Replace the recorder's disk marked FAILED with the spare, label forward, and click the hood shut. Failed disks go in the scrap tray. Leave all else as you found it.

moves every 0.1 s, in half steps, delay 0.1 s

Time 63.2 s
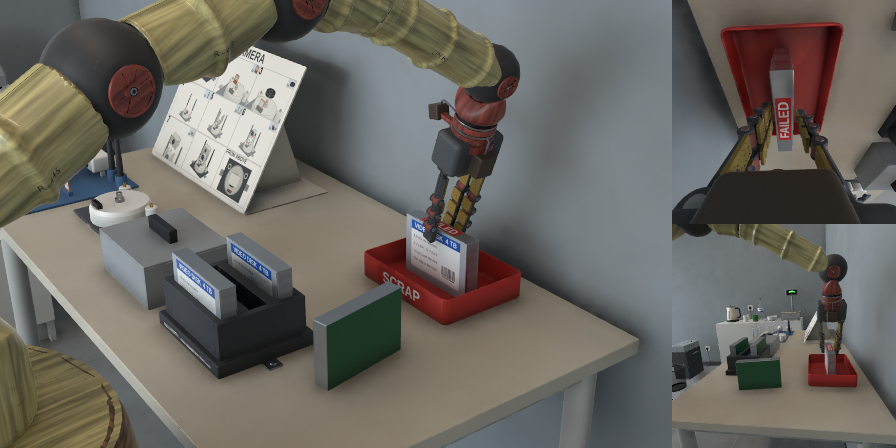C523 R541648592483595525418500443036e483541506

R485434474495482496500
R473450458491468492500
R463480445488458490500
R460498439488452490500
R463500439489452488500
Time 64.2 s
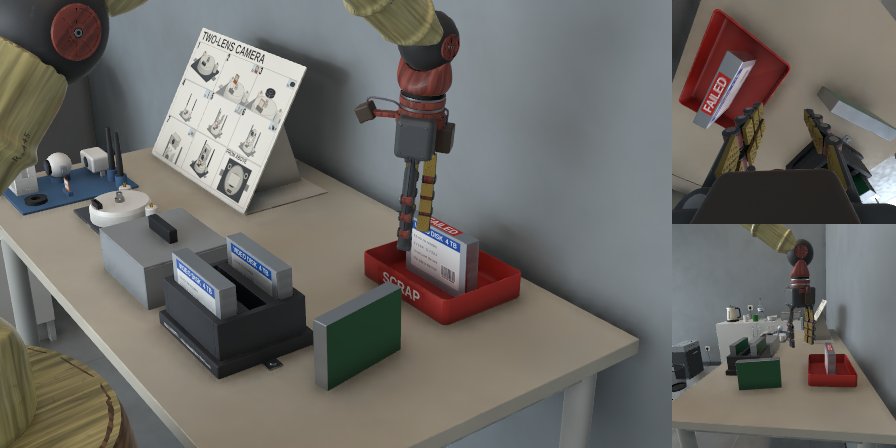C523 R525638566495600503476501403060e469515499

R464498440496452483500
R464498440499452483500
R463498439500454484500
R463496439501454483500
R464496440503452484500
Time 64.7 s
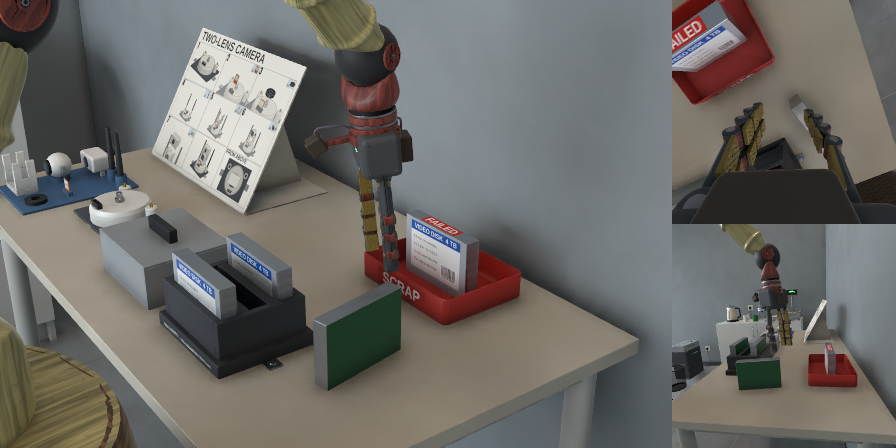C523 R515638550511599503520501402060e458501490

R463496442505452485500
R464496440506454484500
R464496443507456485500
R468496449508460488500
R477498462506470492500
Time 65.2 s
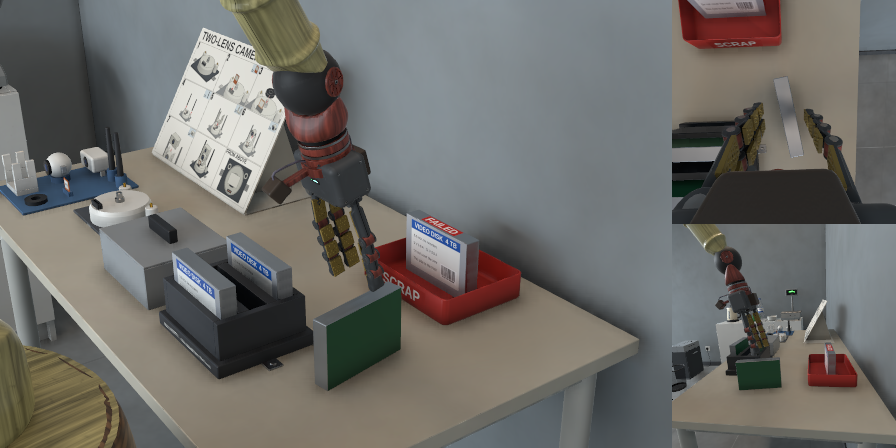C523 R505638535522596516560500420060e447490477

R487498476503480497500
R495500488
R498498496500498500500
hold
hold
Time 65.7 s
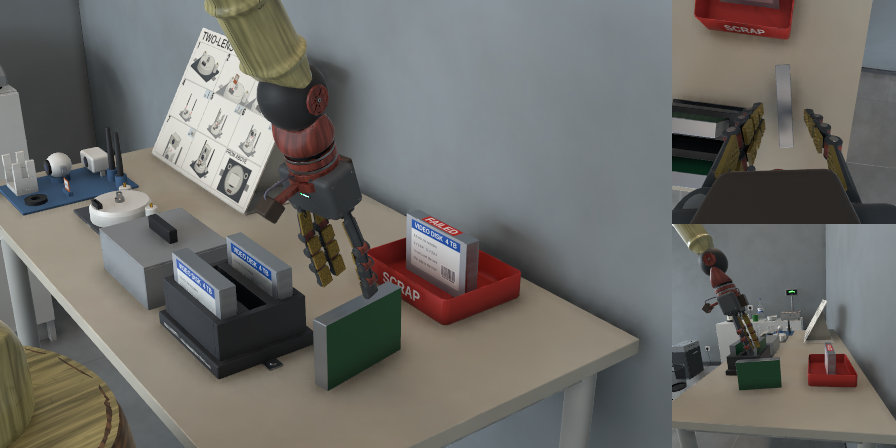C523 R503639531522595521570500428060e446488472

hold
hold
R503508500
R506522502
R509536505
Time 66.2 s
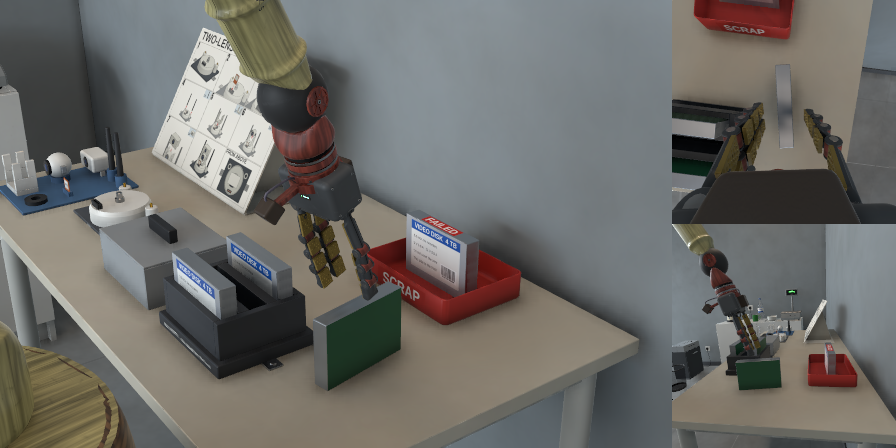C523 R503640531522595521570500428060e446488473

R511544509
R509538508503498500500
R505526504
R503510500
hold
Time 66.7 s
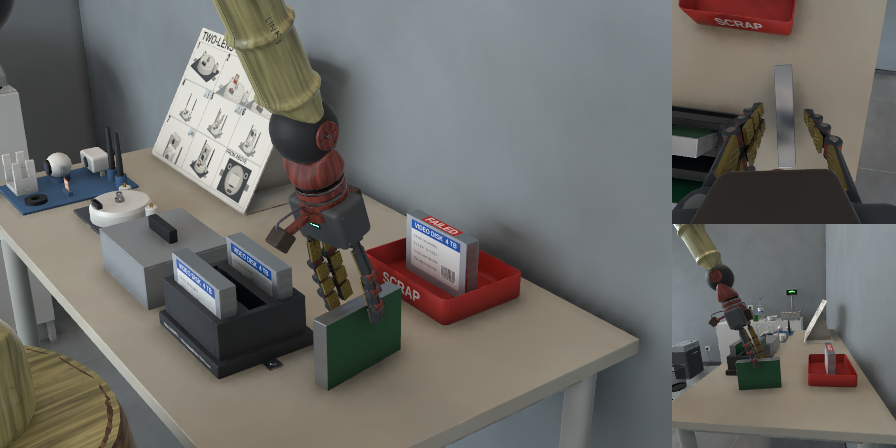C523 R505650534522595522570500429060e452495479

hold
R500498497500500500460
R500498497500500500460
R500498497500500500460
hold
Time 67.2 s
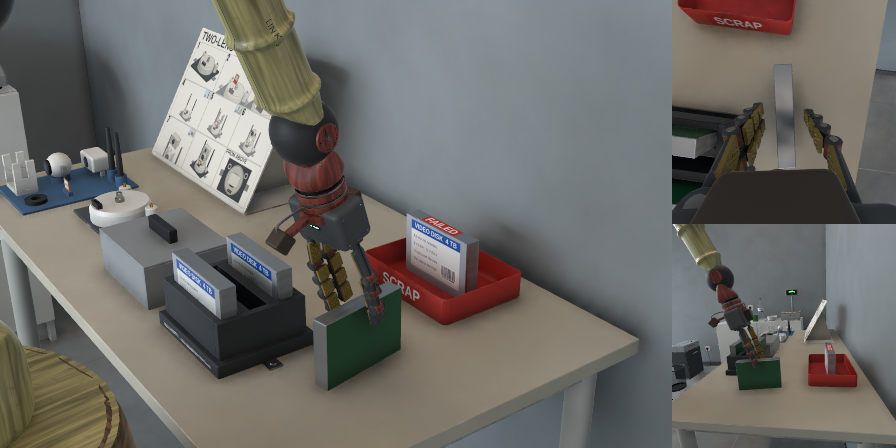C523 R505650533522595522570500429059e453495479

R500496497500500500460
R501496498500500500460
R500496500500500500460
R498498499500500500466
hold
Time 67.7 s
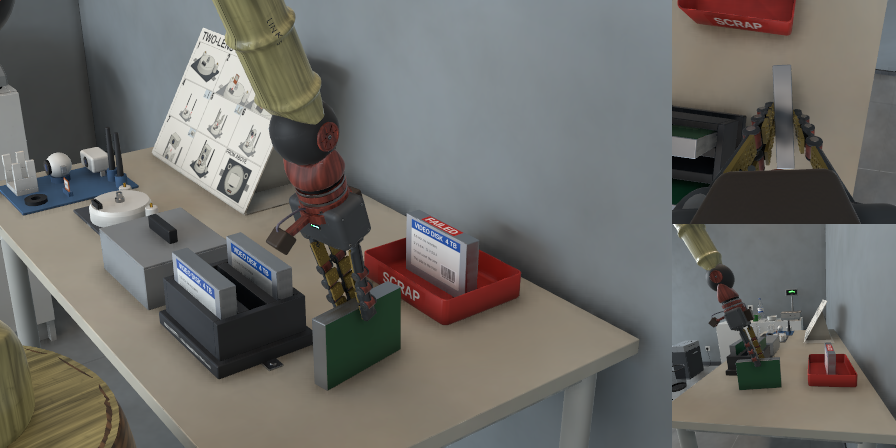C523 R505650534522595522570500429026e453495479

hold
hold
hold
hold
hold
R500484497
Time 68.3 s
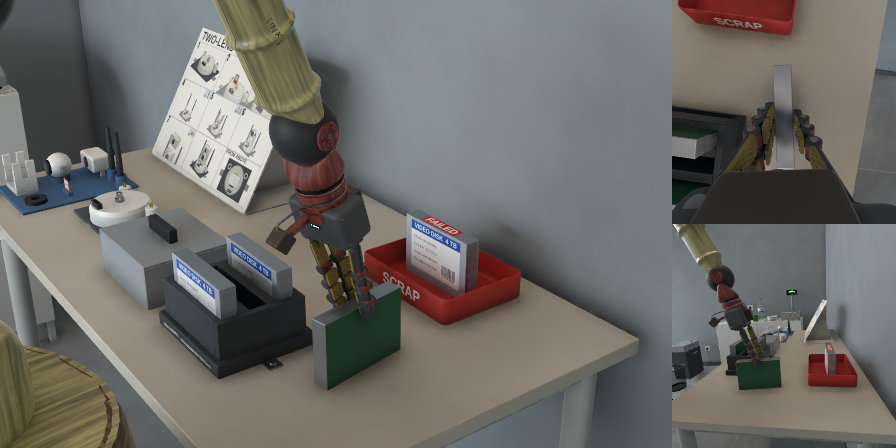C523 R505650534522595522570500429025e453495479

R500466497
R503434500
R498404499
R494390500501494498500
R486390504500488497500
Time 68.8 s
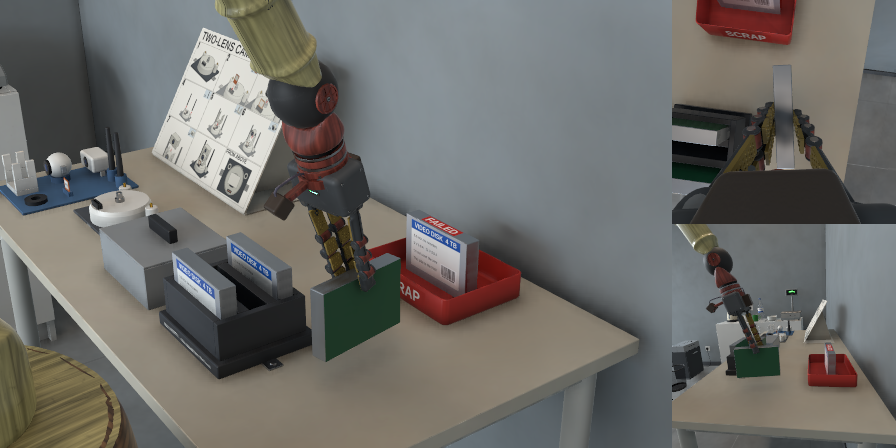C523 R505636533522595522571500429025e447489473

R473400514498476496500
R459412520500462494500
R448434524499454492500
R444454523499452492500
R444470523501450493500
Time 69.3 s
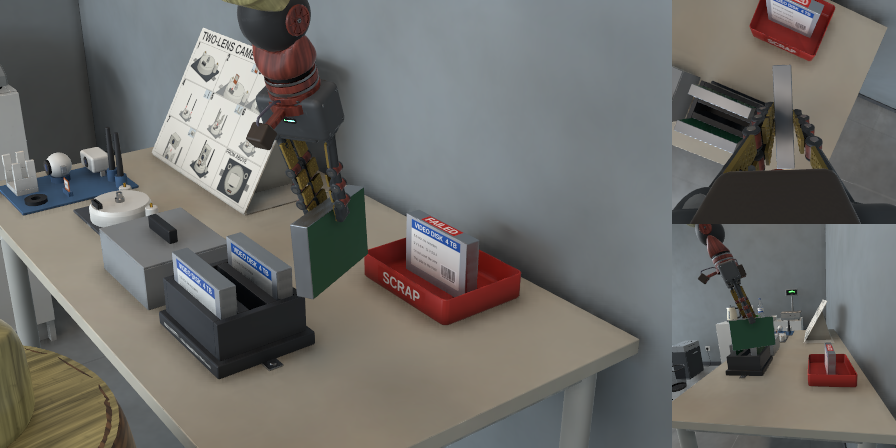C523 R494615538519594526589495454025e433479462

R444480523501450493500
R444488523501450493500
R442492522501450493500
R442494522504450493500
R445494521505450494500
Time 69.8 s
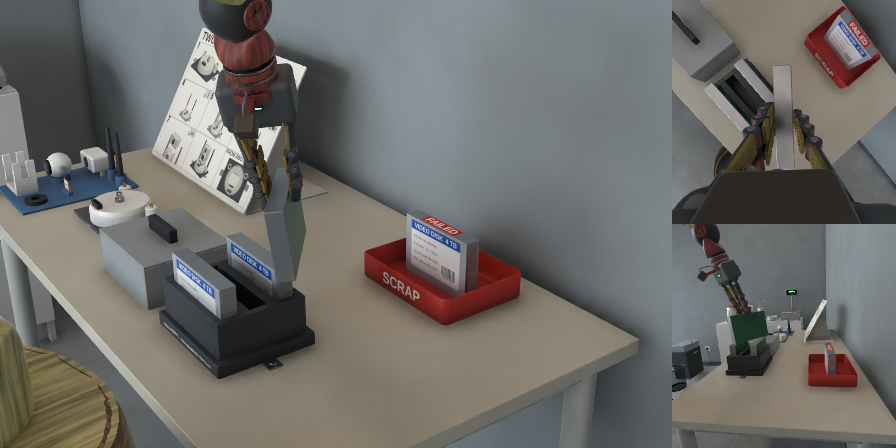C523 R479613544512593534599488498025e427477459

R443496520505450494500
R445496521505452494500
R444496523505452494500
R445500521505452494500
R456526515507462495500
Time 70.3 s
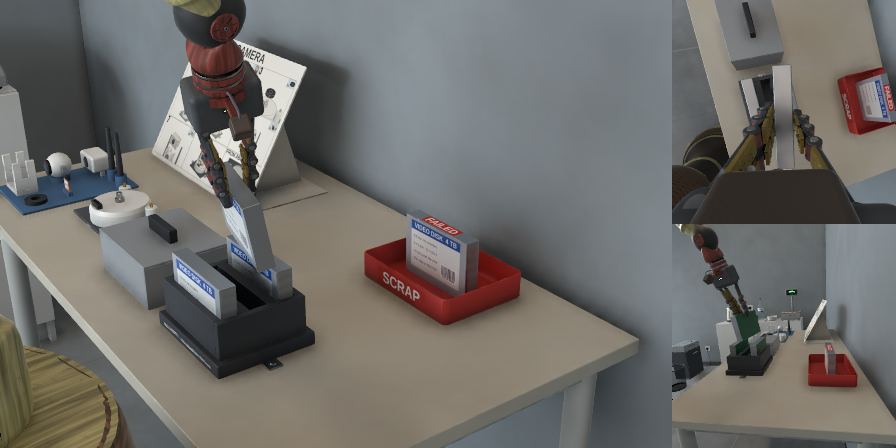C523 R463614551500592540589482541025e424478458

R471548509505474497500
R486548501501486498500
R498532499
R501512496
hold
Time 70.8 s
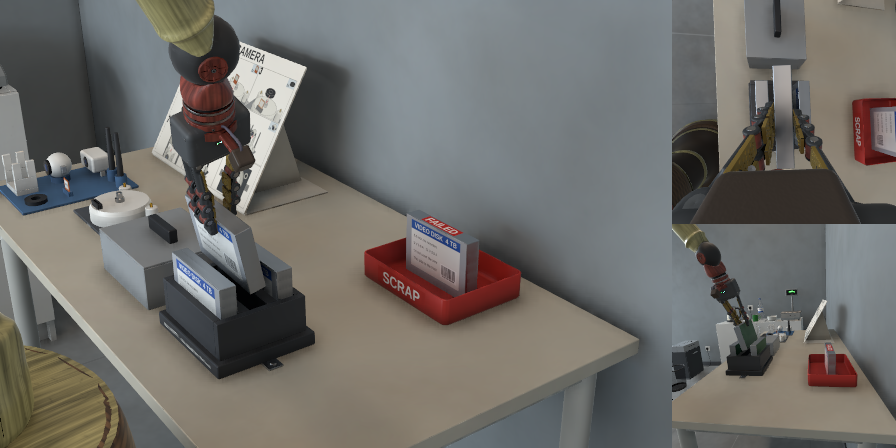C523 R458625553495591541581480555025e426484464

hold
hold
R501504498502500501500
R501514498
R501516496
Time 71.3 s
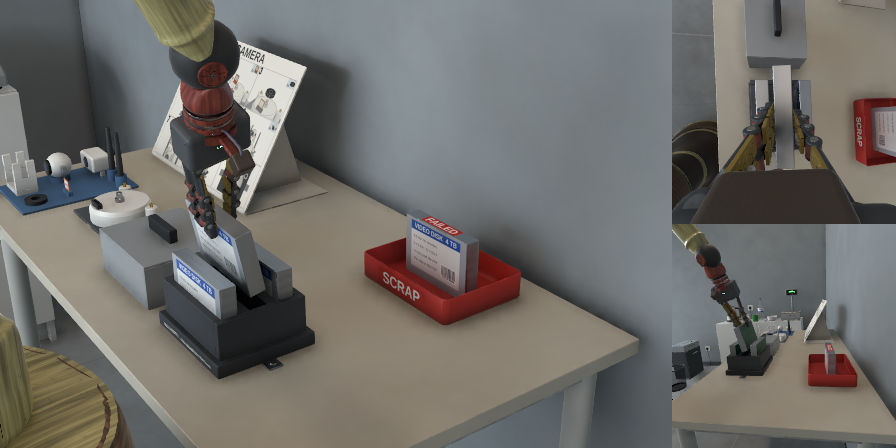C523 R458626553494591542581480555025e427485465

R498512493
R496504489
R496498483
R497494482
R497496482499500502500
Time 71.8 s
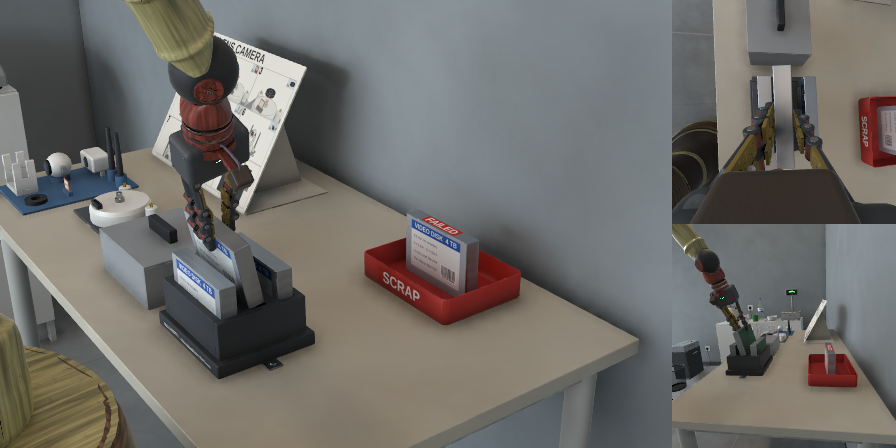C523 R457630552495591542581479555025e427487466

R501500493494500508500
R505504504485502514500
R511510512479502519500
R511516515477502520500
R509516511481502516500
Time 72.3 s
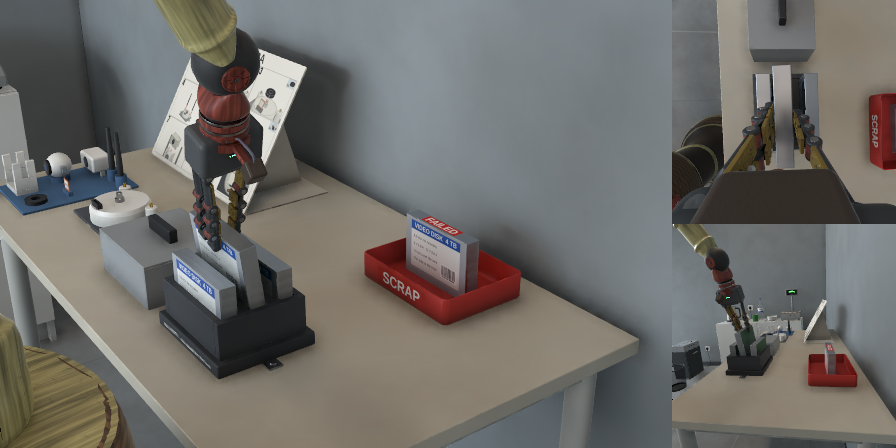C523 R460631554487594532582492557026e431487471

R505518507489500509500
R502520504
R502526501
R503532500
R501536498e519522530
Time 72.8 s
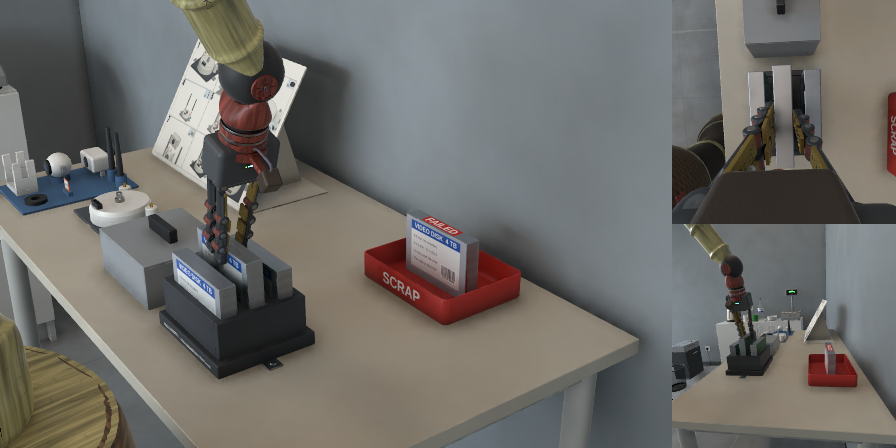C523 R461639556482595525582500557026e438492481

R500528497e516520527
R500516497e510516519
Re507512511
R500500494
hold
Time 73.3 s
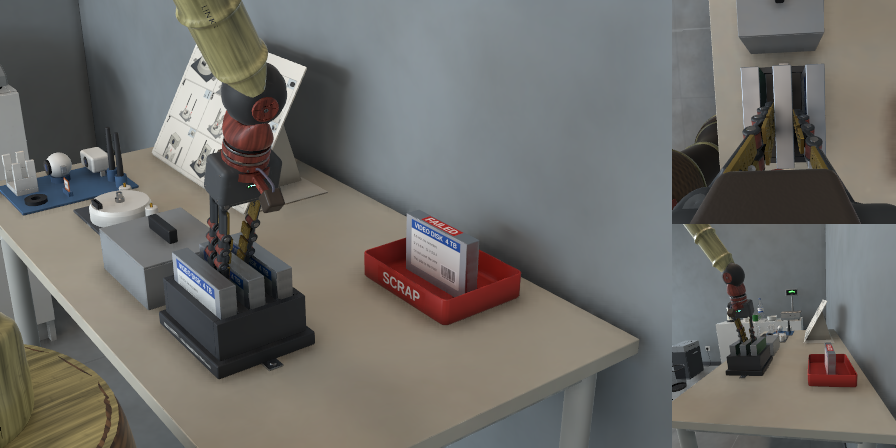C523 R461645556482595525582501557025e441496485

hold
R500502497500500500510
R498502496500500500505
hold
hold
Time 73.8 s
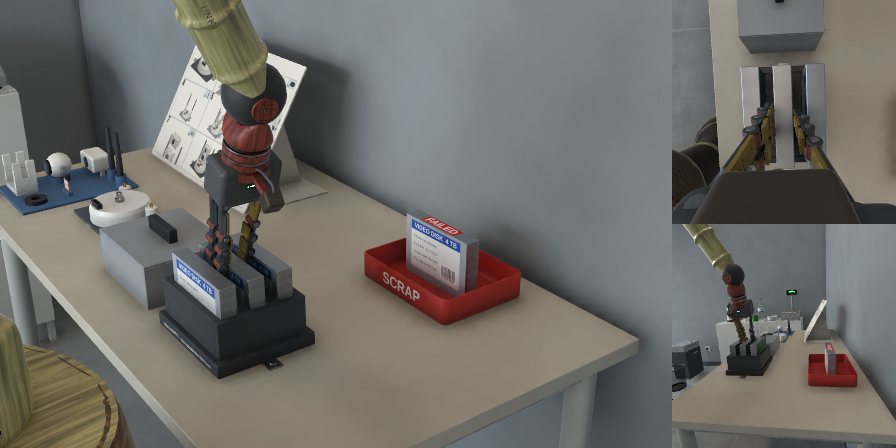C523 R461645556482595525582501557029e441496485

R500498497
hold
hold
hold
R500488497
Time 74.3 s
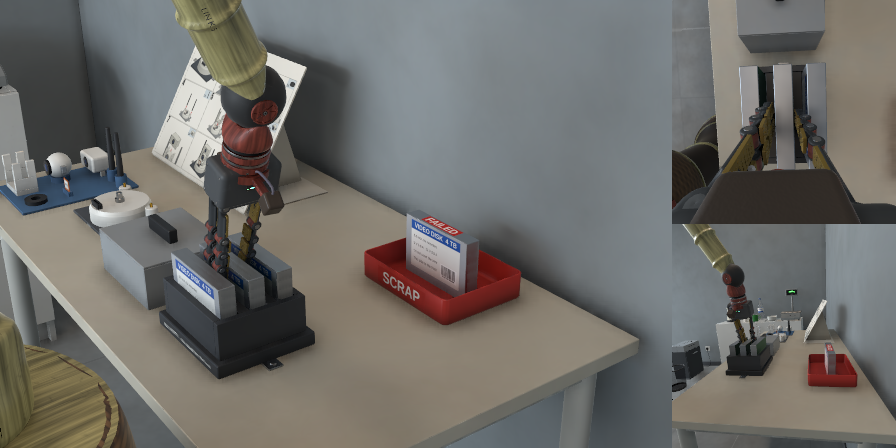C523 R461645556482595525582501557031e441496486

R500474497
R496454505503500500514
R486434517506500502500
R472438539508500506500
R454464566511500509500
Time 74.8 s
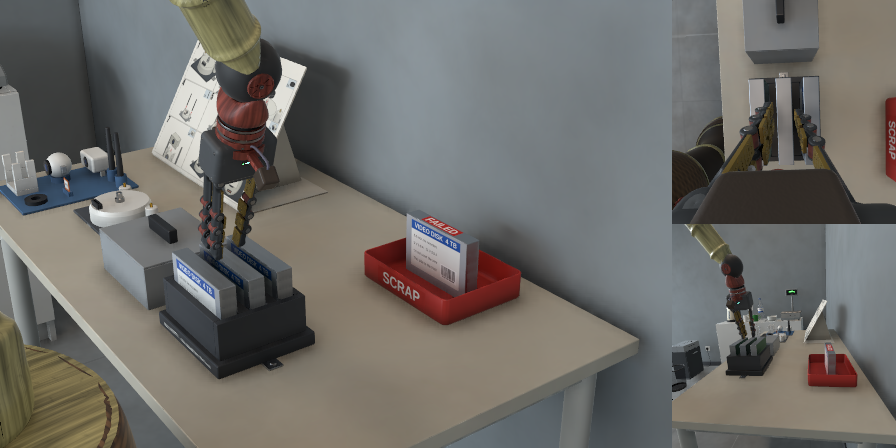C523 R459635559481594528582500557031e437492481

R441486584515500510500
R438490591518500513500
R437488589518500513500
R439488584519500511500
R442498580519500511500
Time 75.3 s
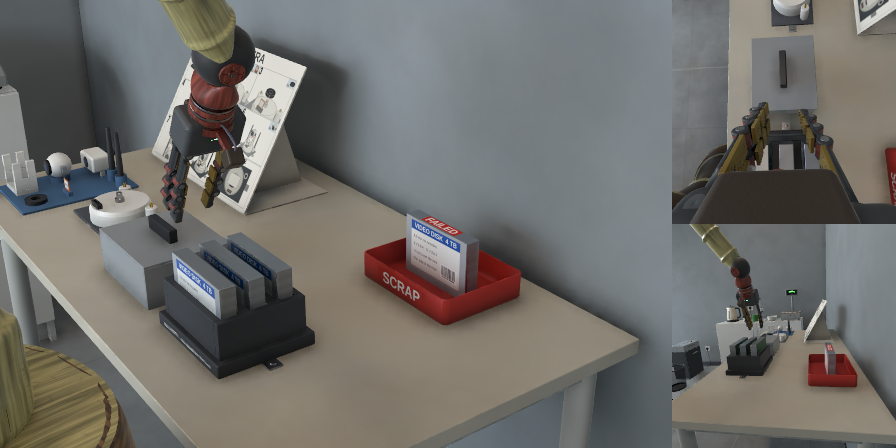C523 R443631583472588539582500557045e433495488

R449518572517500511500e498542551
R464534551512500508500e502544549
R485534524507500504500e507534535
R497522503
R501508496
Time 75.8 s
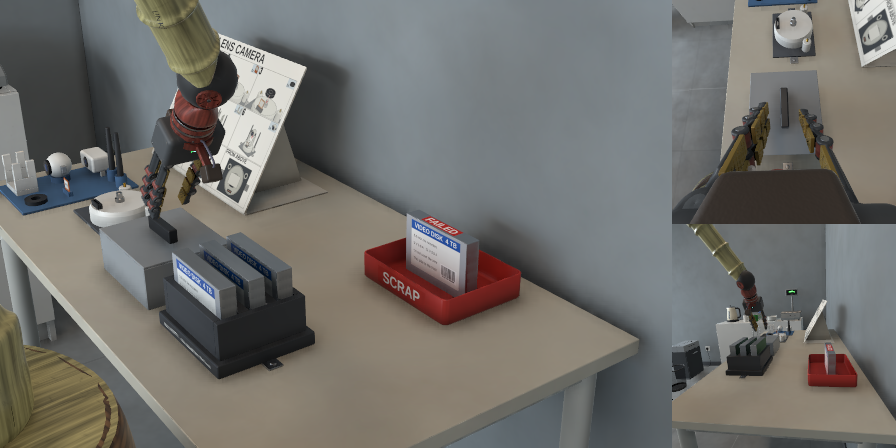C523 R433638597467582547582500558045e432503498

hold
hold
hold
R496508505
R491522511
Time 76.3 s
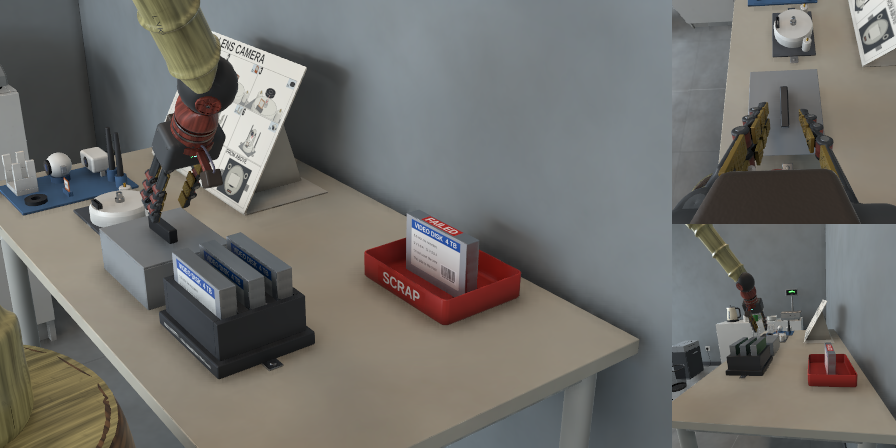C523 R433639597467581548582500557045e432504498

R484536518
R482540521
R483536517
R487526510502500501500
R493510505
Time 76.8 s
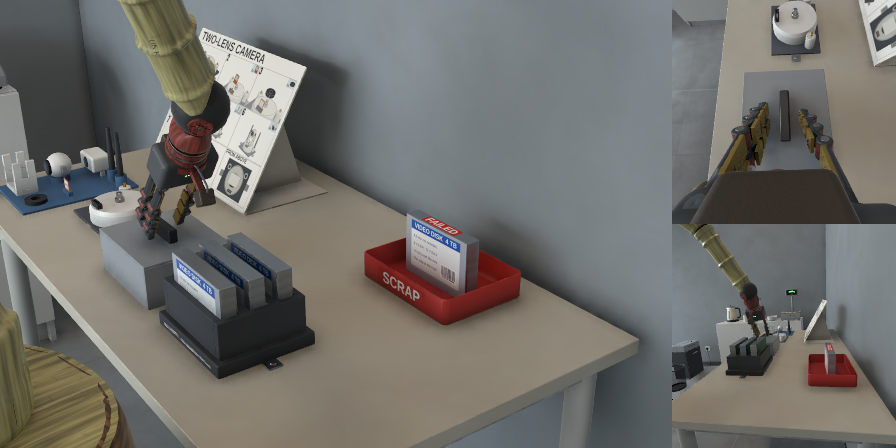C523 R429649602466581548582500557045e432511505

R498500499
hold
R500496497501500498460
R500498497501500498460
R500498497500500500460
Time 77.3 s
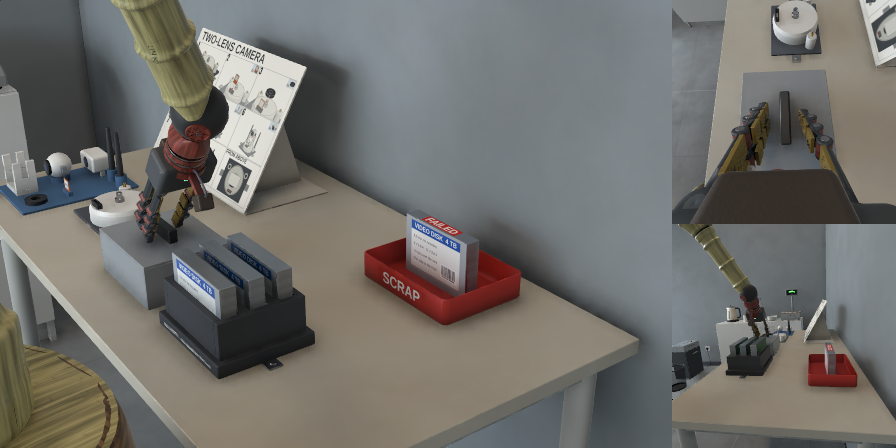C523 R428650603466581548582500558045e432513506

hold
hold
R500496497500500500460
R500496497
hold
